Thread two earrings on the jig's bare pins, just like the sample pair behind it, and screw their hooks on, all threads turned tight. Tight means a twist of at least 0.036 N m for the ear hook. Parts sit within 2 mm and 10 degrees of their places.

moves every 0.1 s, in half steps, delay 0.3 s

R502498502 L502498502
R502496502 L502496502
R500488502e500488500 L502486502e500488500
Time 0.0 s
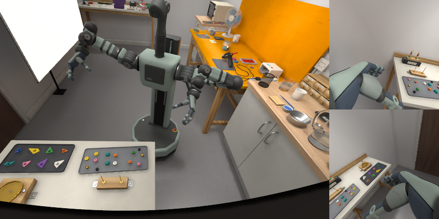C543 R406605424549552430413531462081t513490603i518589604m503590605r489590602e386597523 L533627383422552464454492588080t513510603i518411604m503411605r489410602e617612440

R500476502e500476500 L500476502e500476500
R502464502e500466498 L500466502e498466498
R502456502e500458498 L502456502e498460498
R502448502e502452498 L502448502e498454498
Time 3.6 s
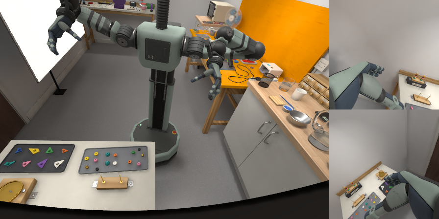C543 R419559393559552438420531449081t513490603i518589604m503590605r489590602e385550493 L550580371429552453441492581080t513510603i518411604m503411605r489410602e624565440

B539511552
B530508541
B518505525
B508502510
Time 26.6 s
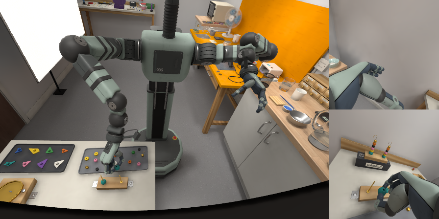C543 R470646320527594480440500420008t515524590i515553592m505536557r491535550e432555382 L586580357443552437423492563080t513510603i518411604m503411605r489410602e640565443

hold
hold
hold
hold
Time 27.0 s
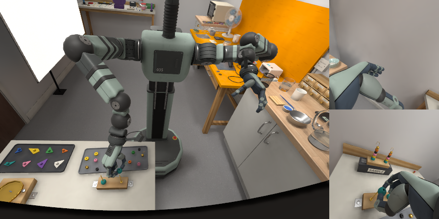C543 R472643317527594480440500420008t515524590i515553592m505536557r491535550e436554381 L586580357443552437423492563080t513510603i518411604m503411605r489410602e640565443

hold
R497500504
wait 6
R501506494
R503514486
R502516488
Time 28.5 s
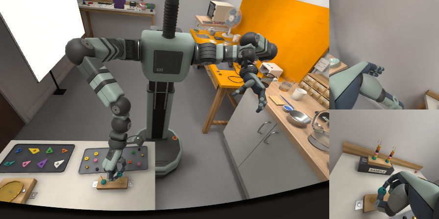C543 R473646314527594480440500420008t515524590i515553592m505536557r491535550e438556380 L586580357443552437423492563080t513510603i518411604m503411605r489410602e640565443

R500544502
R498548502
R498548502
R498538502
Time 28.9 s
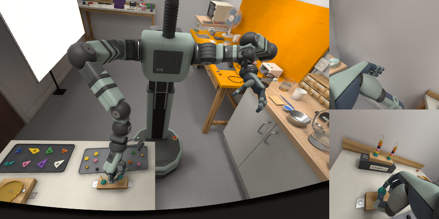C543 R473652314527594480440500420008t515524590i515553592m505536557r491535550e439559378 L586580357443552437423492563080t513510603i518411604m503411605r489410602e640565443

R498524502
R500510502
hold
hold
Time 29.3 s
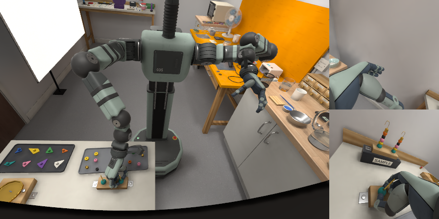C543 R473662314527594480441500420008t515524590i515553592m505536557r491535550e441566376 L586580357443552437423492563080t513510603i518411604m503411605r489410602e640565443

hold
Rt500501500i500499499
Rt500500501i500499500
Rt500499500i500501500
hold
Rt500499499i500502500
Rt500498500
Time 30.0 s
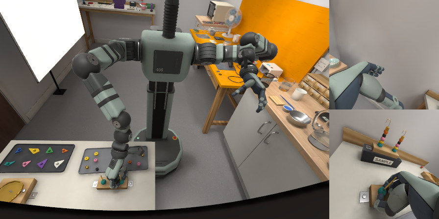C543 R473662314527594480441500420009t515523591i515553592m505536557r491535550e441567376 L586580357443552437423492563080t513510603i518411604m503411605r489410602e640565443

Rt499494500i499506500
Rt499495500m500500503r500499502
Rt499498500m500500504r500499504
Rm500500504
Rt500501500m500500503r500500503
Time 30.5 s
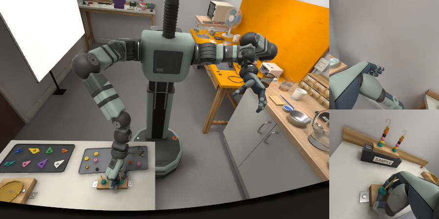C543 R473663314527594480441500420014t514520590i515557592m505536557r491535550e441567376 L586580357443552437423492563080t513510603i518411604m503411605r489410602e640565443

hold
R498486502
R498466502
R499446504
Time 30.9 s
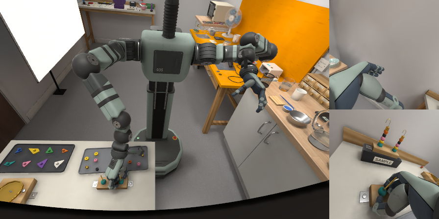C543 R473662314527594480441500420017t514519590i514560592m505536562r491534554e441567376 L586580357443552437423492563080t513510603i518411604m503411605r489410602e640565443

R499434504
R490436508500498500500
R474444515500492500500e458468526
R449464528500484500500
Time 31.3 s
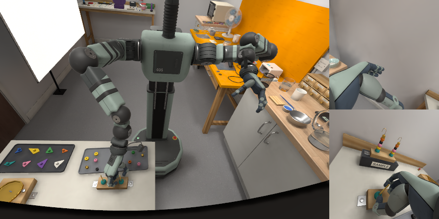C543 R473654314527594480441500420017t514519590i514560592m505536562r491534555e440562377 L586580357443552437423492563080t513510603i518411604m503411605r489410602e640565443

R419488545498474500500
R403506556498468500500
R400518559498468498500
R407528556498468498500
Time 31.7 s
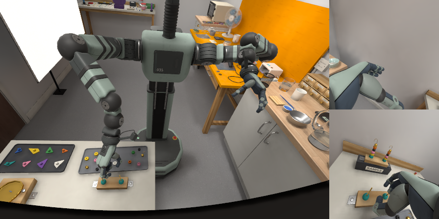C543 R465644319528594482448500415017t514519590i514560592m505536562r491534555e430555384 L586581357443552437423492563080t513510603i518411604m503411605r489410602e640565443

R409538555500468500500
R412542551500468500500
R417544548498470500500e448552575
R430538543498476500500e463546562
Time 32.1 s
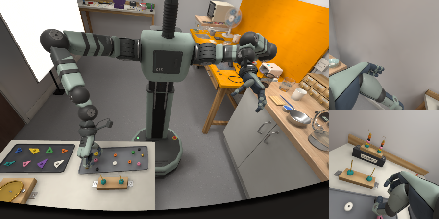C543 R444650331533594489469500405017t514519590i514560592m505536562r491534555e405559402 L585580357443552437423492563080t513510603i518411604m503411605r489410602e640565443

R448528532500482500500
R470516518500490502500
R490506508500496502500
R499500504
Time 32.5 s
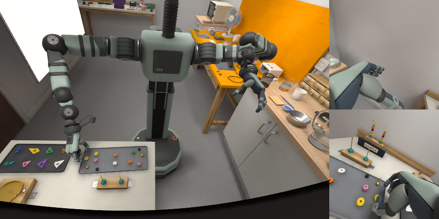C543 R428658341535594496489499401017t514519590i514560592m505536562r491534555e393569419 L585580357443552437423492563080t513510603i518411604m503411605r489410602e640565443

hold
hold
hold
hold
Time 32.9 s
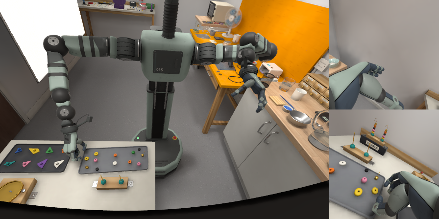C543 R425660343534594497492500400017t514519590i514560592m505536562r491534555e392571421 L585580357443552437423492563080t513510603i518411604m503411605r489410602e640565443

R502496500
hold
hold
hold
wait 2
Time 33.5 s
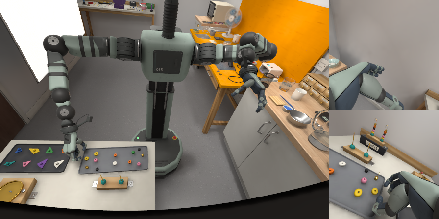C543 R425660342534594497492500400017t514519590i514560592m505536562r491534555e392571421 L585580357443552437423492563080t513510603i518411604m503411605r489410602e640565443

hold
R511508496t500501500i500499499
R522520492t500503499i500496498m500500499r500500499
R520528494t500501500i500498500m500501500r500500501
R511528498t500501500i500499500
R504522503t500503500i500497500m500500498r500500499
R500514502t500499500i500499500m500500501r501500500
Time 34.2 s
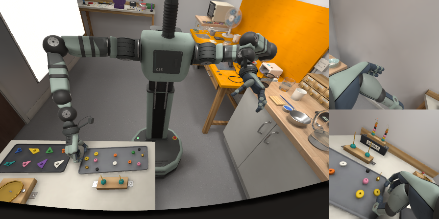C543 R427662341534594497492500400015t514520590i514559591m505536562r491534555e394570417 L585580357443552437423492563080t513510603i518411604m503411605r489410602e640565443

R500506502t500500501i500501500
Rr500500501
Rt500499501
hold
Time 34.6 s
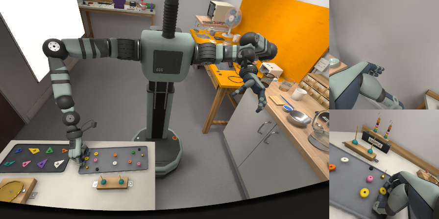C543 R429667341534594497492499400012t514522590i514556591m505537561r492534555e395572413 L585580357443552437423492563080t513510603i518411604m503411605r489410602e640565443

Rt500501500i500499500
Rt500504500i500496500
hold
Ri501496500
Ri500496500
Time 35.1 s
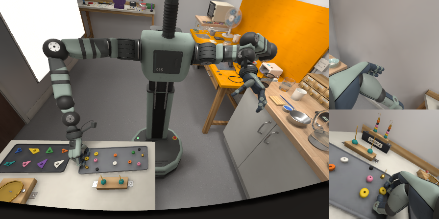C543 R429667341534594497492499400013t514522590i514558591m505537563r492534556e396572413 L585580357443552437423492563080t513510603i518411604m503411605r489410602e640565443

Rt500502500i500496500
Rt500498500i499500500
Rt500500499i500498499m500500499r500500499
Rt501503499i501496498m500500497r500500497
Rt500505499i501495498
Rt500505499m500500497
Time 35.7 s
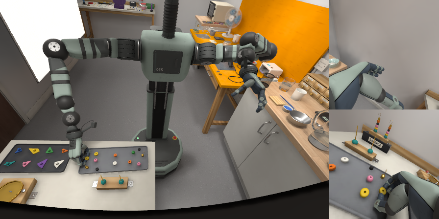C543 R429667341534594497492499400008t514524590i515553592m505537563r492534556e396572413 L585580357443552437423492563080t513510603i518411604m503411605r489410602e640565443

Rt500506498i501495498m500500497r500500498
Rt500504499i500496499r500500498
Rt500502500i500498500m500500497r500500498
Rr500501498
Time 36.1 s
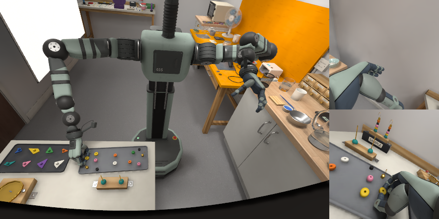C543 R429667341534594497492500400006t515525590i515551591m505537559r492534553e396572413 L585580357443552437423492563080t513510603i518411604m503411605r489410602e640565443

R500496502t500503499i500497498m500500498
R502476502t500504499i501496498m500500498r500501498
R505452497t500502499i500497499
R515422485500502500500m500501500
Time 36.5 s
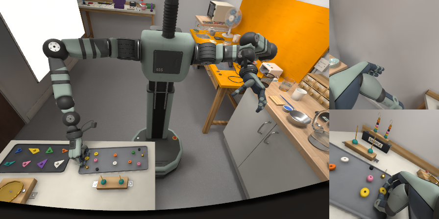C543 R429667341534594497492499400006t515525590i515552592m505537556r492534550e396572413 L585580357443552437423492563080t513510603i518411604m503411605r489410602e640565443

R532404474500504500500m500500501r500500501
R552414456500508500500
R569434434502510500500
R577466424502510500500
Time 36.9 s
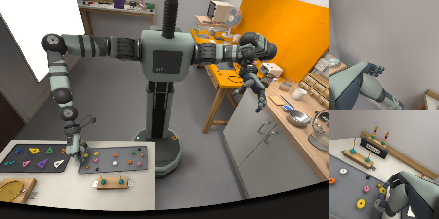C543 R431655338534594496491499400007t514525590i515552592m505537555r492535549e394568417 L585580357443552437423492563080t513510603i518411604m503411605r489410602e640565443

R581490423500510500500
R565502440500510500500e562500429
R545502462
R522500484498504500500
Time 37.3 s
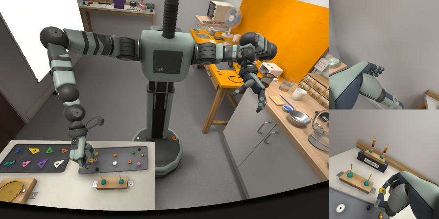C543 R446644324534594495484500401007t514525590i515552592m505537556r492535550e404557404 L585580357443552437423492563080t513510603i518411604m503411605r489410602e640565443

R505498497
hold
hold
hold
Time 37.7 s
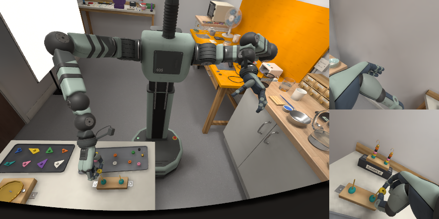C543 R454644316533594493479500402007t514525590i515552592m505537556r492535550e414557394 L586580357443552437423492563080t513510603i518411604m503411605r489410602e640565443

hold
hold
hold
R503504495
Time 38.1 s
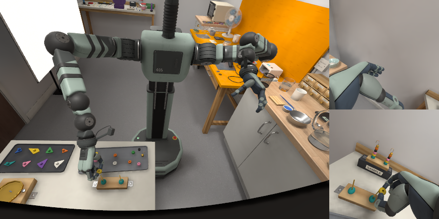C543 R454644316533594493479500402007t514525590i515552592m505537556r492535550e414557393 L585580357443552437423492563080t513510603i518411604m503411605r489410602e640565443

R507512487
R506516491
R502516498
R500518502
R499524504
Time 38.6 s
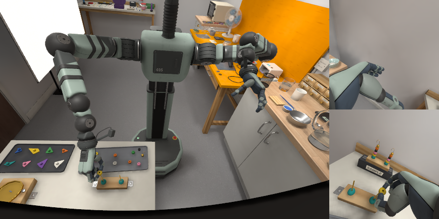C543 R455645314533594493479500402007t514525590i515552592m505537556r492535550e416558392 L585580357443552437423492563080t513510603i518411604m503411605r489410602e640565443

R500538502
R500548502
R500540502
R500526502
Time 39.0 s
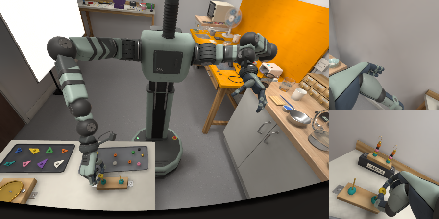C543 R455650314533594492479499402006t514525590i515552592m505537556r492535550e417561390 L585580357443552437423492563080t513510603i518411604m503411605r489410602e640565443

R500512502
hold
hold
hold
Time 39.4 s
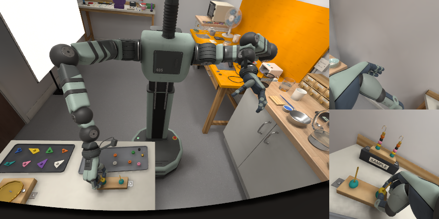C543 R455659314533594493479500402006t514525590i515552592m505537556r492535550e418566387 L585580357443552437423492563080t513510603i518411604m503411605r489410602e640565443

R500500502t500501500i500498499
Ri500499500
Rt500499500i500501500
hold
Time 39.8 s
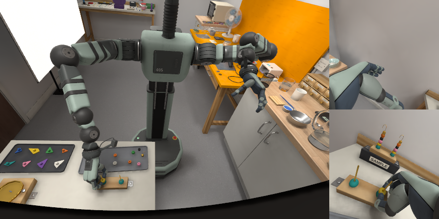C543 R455659314533594492479499402006t514525590i515552592m505537556r492535550e418566387 L585580357443552437423492563080t513510603i518411604m503411605r489410602e640565443

Rt500499500i500501500
Rt500499500i500501500
Rt500496500i500503500
Rt499495500i499504500
Rt499497500i499504500m500500501r500500501
Rt500500501m500500504r500499503
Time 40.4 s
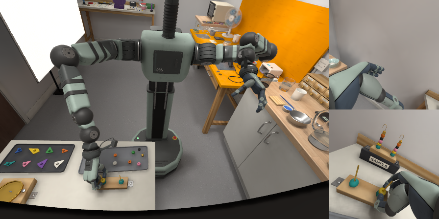C543 R455659314533594492479499402009t514524590i515553592m505537556r492535550e418566387 L585580357443552437423492563080t513510603i518411604m503411605r489410602e640565443

Rt501501500m500500505r500499504
Rm500500505r500499504
R500494502
R500474502r500500502
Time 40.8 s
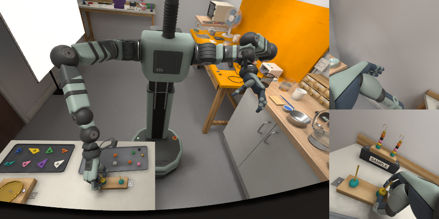C543 R455659314533594492479499402015t514520590i514558592m505537557r492535551e418566387 L585580357443552437423492563080t513510603i518411604m503411605r489410602e640565443

R499450504
R499432506500502500500
R493434515500508500500
R476472546500526500500
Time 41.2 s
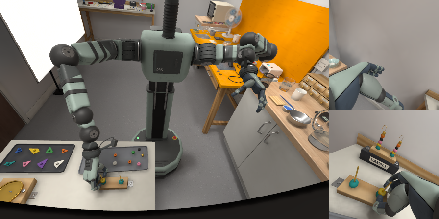C543 R455657314533594493479500402014t514521590i514558592m505537562r492534555e418565388 L585580357443552437423492563080t513510603i518411604m503411605r489410602e640565443

R459516581502546500500
R451538600502558500500e471512523
R450544604502562500500m500500501e484518509
R450546602502562502500e502520490
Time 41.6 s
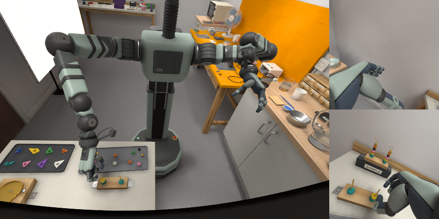C543 R453646318532594489470499404014t515521590i514558592m505537562r492534555e414557393 L586580357443552437423492563080t513510603i518411604m503411605r489410602e640565443

R454542593502556502500
R467532571502542500500
R478522547502530500500
R487510526
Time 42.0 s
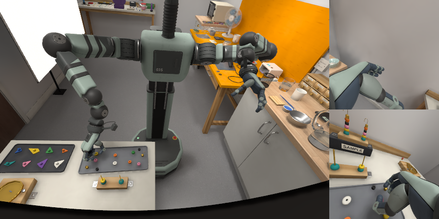C543 R442655340524594477432500427014t515521590i514558592m505537562r492534555e410560396 L585580357443552437423492563080t513510603i518411604m503411605r489410602e640565443

R496502509
R497500504500502500500
R500500502
hold
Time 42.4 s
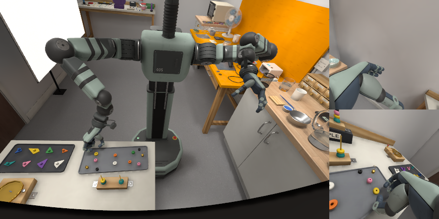C543 R437660350519594473417500444014t515521590i514558592m505537563r492534555e413563393 L586580357443552437423492563080t513510603i518411604m503411605r489410602e640565443

hold
hold
hold
hold
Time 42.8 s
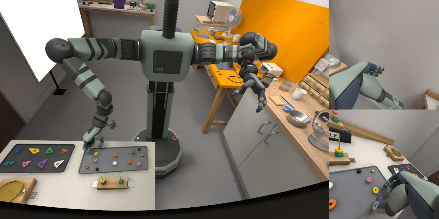C543 R437660350518594472416500445014t515521590i514558592m505537563r492534555e413563392 L585580357443552437423492563080t513510603i518411604m503411605r489410602e640565443

R502508490
R504516478
R504522482
R501526494
R498520500500500502500
R500514502
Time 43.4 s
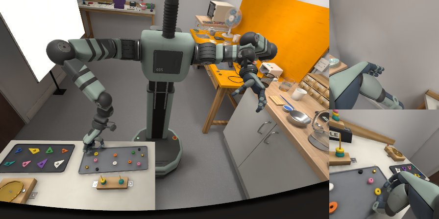C543 R437662348518594473416500445014t515521590i514558592m505537563r492534555e415564391 L585580357443552437423492563080t513510603i518411604m503411605r489410602e640565443

R500506502500500500500
hold
hold
Rt500502500i500498500
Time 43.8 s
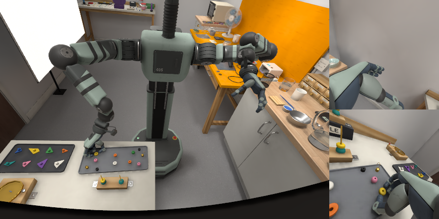C543 R437667347517595472416499445014t515521590i514558592m505537563r492534555e417567388 L585580357443552437423492563080t513510603i518411604m503411605r489410602e640565443

Rt500505500i501495500
hold
Ri501495500
Ri500495500
Rt500498500i499500500
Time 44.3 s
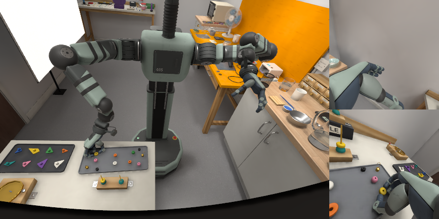C543 R437667347518595473416500445010t515523590i515555591m505537563r492534555e416567389 L586580357443552437423492563080t513510603i518411604m503411605r489410602e640565443

Rt500500499i500498499m500500499r500500499
Rt500503498i501497498m500500497r500500497
Rt500505498i501495498
Rm500500497
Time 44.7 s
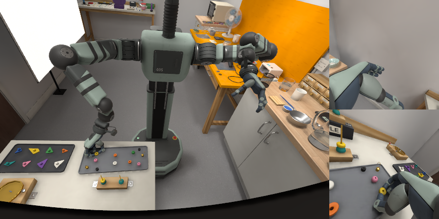C543 R437667347518595473416500445008t515524590i515552591m505537563r492534555e416567389 L586580357443552437423492563080t513510603i518411604m503411605r489410602e640565443

Rt500504499m500500497r500500498
Rt500502500i500497500r500500498
Ri500498500m500500497r500500498
R500496502r500501498
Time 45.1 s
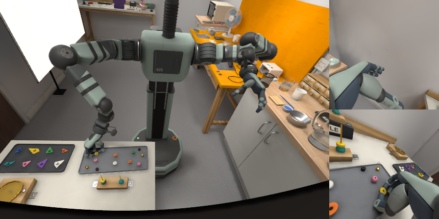C543 R437667347518595473416500445006t515525589i515551591m505537559r492534553e416567389 L585580357443552437423492563080t513510603i518411604m503411605r489410602e640565443

R502482500i501497499m500500498
R507466495
R527456477
R554456456
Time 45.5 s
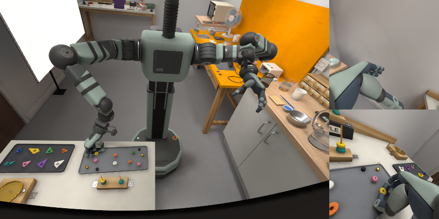C543 R437666347518595473416500445007t515525590i515552592m506537556r492534550e416567389 L585580357443552437423492563080t513510603i518411604m503411605r489410602e640565443

R571458443m500500501
R578460437
R579460435e572490468
R576460436
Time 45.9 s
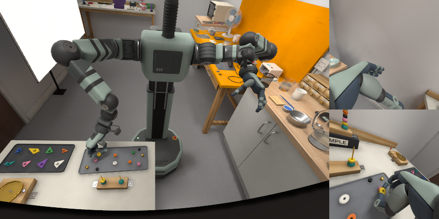C543 R445657340518594473416500445007t515525590i516552592m506537555r492535550e422562386 L585580357443552437423492563080t513510603i518411604m503411605r489410602e640565443

R574462440
R569464445 L497498504
R551472460
R534480472
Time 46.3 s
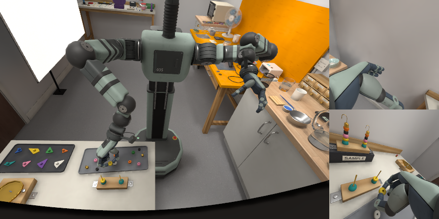C543 R463649325518595473416500445007t515525590i516552592m506537556r492535550e438558379 L586580357443552437423492563080t513510603i518411604m503411605r489410602e640565443

R515490487
hold
hold
hold
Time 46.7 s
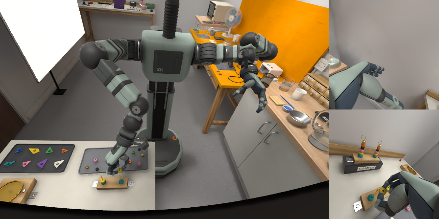C543 R473644317518595473416500445007t515525590i516552592m506537556r492535550e449557376 L586581357443552437423492563080t513510603i518411604m503411605r489410602e640565443

hold
hold
R498500502
R496500501
hold
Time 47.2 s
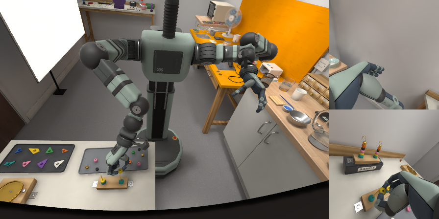C543 R473644317518595473416500445007t515525590i516552592m506537556r492535550e450557376 L586580357443552437423492563080t513510603i518411604m503411605r489410602e640565443

hold
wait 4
R497506493
R495512487
R496516491
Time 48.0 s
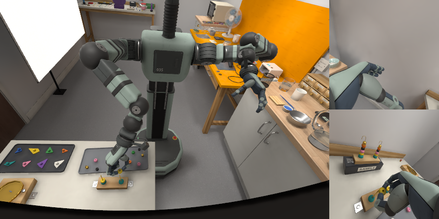C543 R473644317518595472416500445007t515525590i516552592m506537556r492535550e450557376 L586580357443552437423492563080t513510603i518411604m503411605r489410602e640565443

R496516497
R498518502
R497526504
R497540504
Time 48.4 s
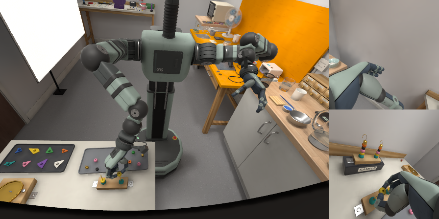C543 R473646314518595473416500445007t515525590i516552592m506537556r492535550e451559375 L586580357443552437423492563080t513510603i518411604m503411605r489410602e640565443

R498548502
R498540502
R498526502
R498512502
